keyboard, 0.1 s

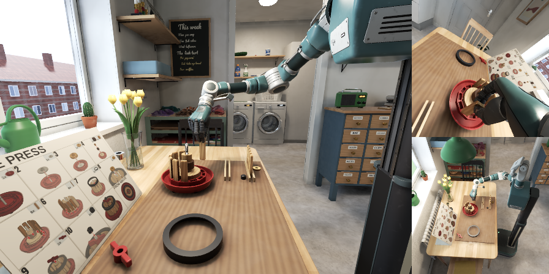R -16 203 785, -2 100 -4, -42 -5 -91, 4, tips 15 37 124, 23 56 126, 7 56 125, -10 43 56, -22 42 51. Base. Camera 1136, 0 24 97, 100 1 0

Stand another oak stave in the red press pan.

> a11 f1 w2 q5 x4
